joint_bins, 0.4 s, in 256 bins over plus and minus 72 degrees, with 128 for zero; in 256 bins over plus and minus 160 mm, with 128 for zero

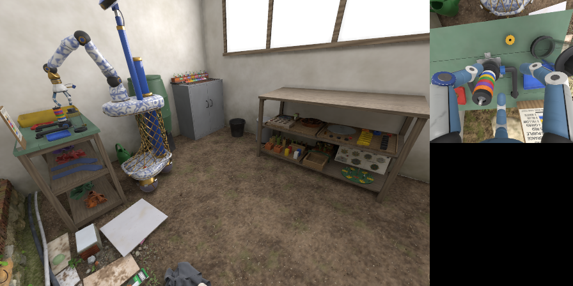R joints -37 21 -55 119 22 51 -85, 433 -67 999, 0 -1 -100, 57 82 0, 71, tips 0 -43 146, 38 22 146, -38 22 147. Torso joints 560. Base. Camera 484 1710 1242, -59 -66 -46, -72 69 -7

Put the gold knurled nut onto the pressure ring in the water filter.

135 129 147 150 136 101 98 129 128 128 128 128 128 128 128 128 128 128 128 128 128
